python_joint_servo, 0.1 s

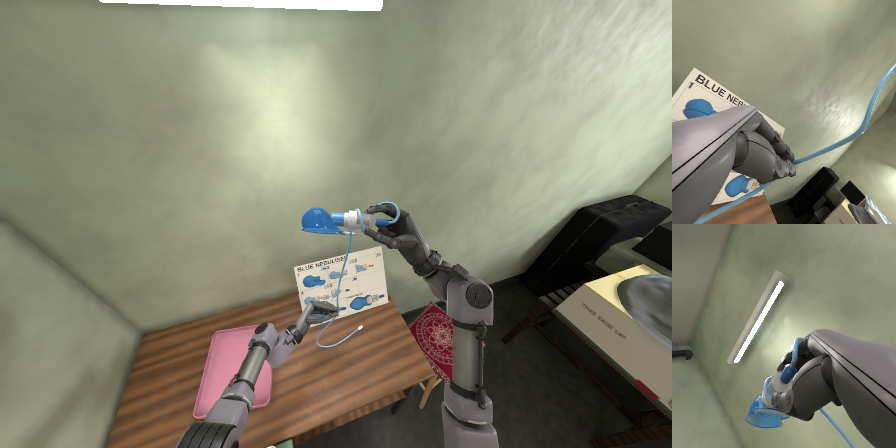R joints 36 -2 98 92 -50 21, 614 -27 726, -14 96 25, 89 0 46, 27, tips 13 29 124, 23 71 125, 5 72 126, -12 43 56, -28 40 51. L joints 35 3 33 118 -50 -44, 654 58 286, 22 -97 -6, -96 -20 -18, 0, tips 15 -36 126, 21 -51 126, 5 -51 127, -11 -47 122, -28 -48 109. Torso joints 704. Base. Head 6 40. Camera 245 9 1028, 76 8 -64, 10 -99 0
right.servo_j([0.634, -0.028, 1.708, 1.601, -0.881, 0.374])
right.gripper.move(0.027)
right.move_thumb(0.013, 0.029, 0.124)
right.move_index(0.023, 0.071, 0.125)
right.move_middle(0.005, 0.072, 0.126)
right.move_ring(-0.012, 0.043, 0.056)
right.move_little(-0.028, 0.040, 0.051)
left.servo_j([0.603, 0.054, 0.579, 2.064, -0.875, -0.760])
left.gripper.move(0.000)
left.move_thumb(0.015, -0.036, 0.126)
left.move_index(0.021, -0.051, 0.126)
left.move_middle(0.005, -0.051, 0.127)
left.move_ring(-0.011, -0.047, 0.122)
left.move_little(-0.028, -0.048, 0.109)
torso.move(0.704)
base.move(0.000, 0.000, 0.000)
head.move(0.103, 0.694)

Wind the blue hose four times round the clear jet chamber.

right.servo_j([0.634, -0.029, 1.708, 1.602, -0.880, 0.373])
right.gripper.move(0.013)
right.move_thumb(0.021, 0.073, 0.101)
right.move_index(0.021, 0.048, 0.117)
right.move_middle(0.005, 0.046, 0.115)
left.servo_j([0.604, 0.054, 0.578, 2.064, -0.875, -0.760])
left.move_thumb(0.017, -0.058, 0.118)
left.move_index(0.020, -0.042, 0.122)
left.move_middle(0.005, -0.044, 0.123)
left.move_ring(-0.011, -0.048, 0.122)
left.move_little(-0.029, -0.048, 0.109)
head.move(0.101, 0.694)
